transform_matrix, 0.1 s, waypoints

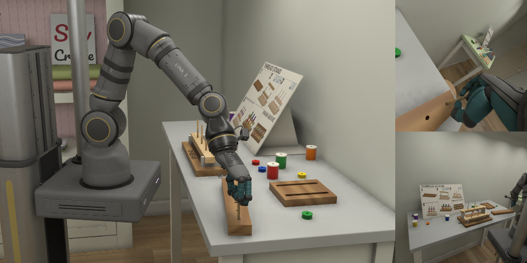R 432 -237 63, 0 1 -100, 49 -87 -1, 5, tips 14 27 90, 15 52 92, 5 36 62. Base. Camera 455 -1139 465, -12 96 -26, 99 12 0
matrix: 0.870 0.494 -0.003 0.432 0.494 -0.870 0.006 -0.237 0.000 -0.007 -1.000 0.063; gripper: 0.005; thumb: 0.014 0.027 0.090; index: 0.015 0.052 0.092; middle: 0.005 0.036 0.062
base: 0.000 0.000 0.000

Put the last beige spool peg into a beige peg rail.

matrix: 0.865 0.501 0.003 0.432 0.501 -0.865 0.001 -0.237 0.003 0.001 -1.000 0.063; gripper: 0.000; thumb: 0.014 0.033 0.090; index: 0.015 0.047 0.092; middle: 0.005 0.036 0.061
base: 0.001 0.000 0.000
